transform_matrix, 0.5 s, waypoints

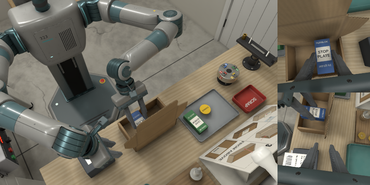R 760 -30 168, -2 39 -92, 100 5 0, 36. L 689 117 106, 42 3 -91, 6 -100 0, 49. Base. Camera 1053 -74 983, -47 25 -85, 52 85 -4
right matrix: -0.041 0.999 -0.020 0.760 0.919 0.045 0.391 -0.030 0.392 -0.002 -0.920 0.168; gripper: 0.036
left matrix: 0.907 0.058 0.418 0.689 0.051 -0.998 0.027 0.117 0.418 -0.004 -0.908 0.106; gripper: 0.049
base: 0.000 0.000 0.000

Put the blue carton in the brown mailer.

right matrix: -0.041 0.999 -0.020 0.761 0.920 0.045 0.390 -0.030 0.391 -0.003 -0.921 0.168
left matrix: 0.904 0.058 0.424 0.692 0.053 -0.998 0.024 0.117 0.424 0.001 -0.905 0.037; gripper: 0.039
